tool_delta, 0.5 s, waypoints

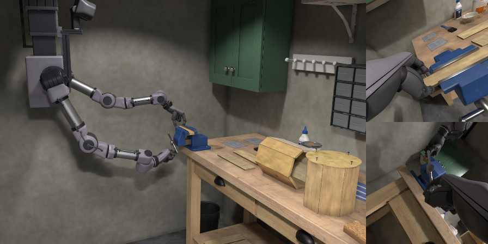R -42 688 1992, 77 52 37, 23 -77 59, 0, tips 33 78 94, 26 101 124, 5 41 64, -11 38 59, -27 36 54. L -18 533 2204, 10 97 -21, -91 0 -42, 24, tips 15 -27 124, 22 -66 125, 5 -65 124, -12 -43 56, -28 -40 51. Base. Camera 1531, 0 22 97, 100 -1 0

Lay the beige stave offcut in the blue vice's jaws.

R521483479501504500500t501500500i501510497m500500500r500500500l500500500 L501499500500500500503t500502500i500499500m500499500r500501501l500500500 B500500500
